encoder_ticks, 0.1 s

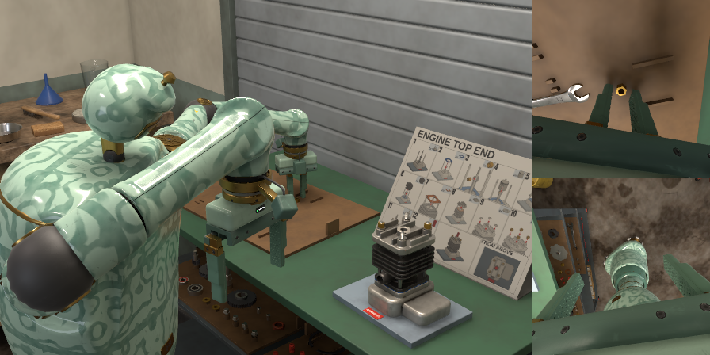R joints 144 49 -99 108 -103 132 -141, 399 -231 346, 0 0 -100, -44 -90 0, 110. L joints 89 102 -98 65 127 -88 107, 251 747 33, 2 -1 -100, 87 49 1, 24. Torso joints 282. Base. Camera 647 -1035 833, -24 89 -38, 97 25 -3
3684,2609,925,3275,873,3554,439,110,3064,3205,935,2787,3487,1045,3265,24,282,0,0,2048

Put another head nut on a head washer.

3684,2609,925,3275,873,3554,439,110,3061,3202,923,2782,3489,1061,3252,24,282,0,0,2048
